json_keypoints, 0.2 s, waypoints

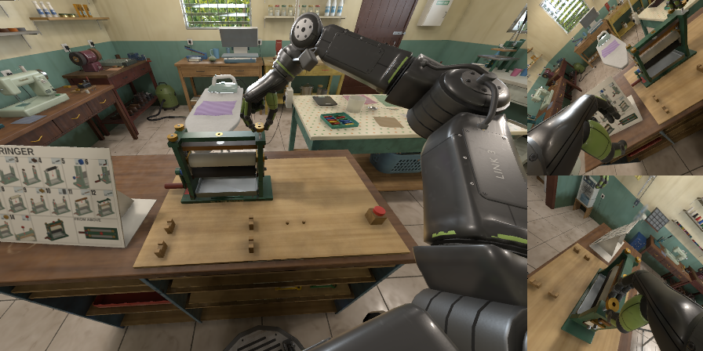R 539 -161 301, 0 1 -100, 27 96 1, 19, tips 15 31 124, 24 64 125, 6 66 125, -10 43 56, -22 42 51. L 353 331 339, 0 0 -100, -97 26 0, 40, tips 14 -20 124, 24 -74 126, 7 -75 125, -10 -40 66, -22 -40 59. Base. Head -18 42. Camera 102 -25 527, 70 -24 -67, -32 -95 0
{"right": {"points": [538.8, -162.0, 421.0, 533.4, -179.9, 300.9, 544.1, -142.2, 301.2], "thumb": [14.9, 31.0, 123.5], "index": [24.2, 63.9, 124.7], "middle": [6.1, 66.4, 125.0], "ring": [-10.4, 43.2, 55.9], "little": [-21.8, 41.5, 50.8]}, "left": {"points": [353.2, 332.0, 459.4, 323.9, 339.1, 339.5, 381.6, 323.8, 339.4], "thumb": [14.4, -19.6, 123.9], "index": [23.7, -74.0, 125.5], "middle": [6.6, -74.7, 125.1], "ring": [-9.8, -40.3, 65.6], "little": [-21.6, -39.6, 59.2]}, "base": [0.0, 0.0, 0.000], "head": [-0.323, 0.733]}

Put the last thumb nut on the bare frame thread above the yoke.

{"right": {"points": [536.6, -164.3, 409.0, 534.8, -174.9, 288.8, 541.4, -151.0, 289.2], "thumb": [15.9, 40.3, 121.1], "index": [22.2, 59.0, 123.3], "middle": [6.1, 60.8, 123.1], "ring": [-10.5, 43.6, 55.8], "little": [-21.2, 41.3, 51.0]}, "left": {"points": [352.0, 330.7, 460.1, 322.7, 338.0, 340.2, 380.5, 322.6, 340.0], "thumb": [14.5, -19.4, 123.9], "index": [23.7, -73.7, 125.5], "ring": [-9.8, -40.2, 65.4], "little": [-21.3, -39.5, 58.6]}, "base": [0.1, 0.4, 0.000]}
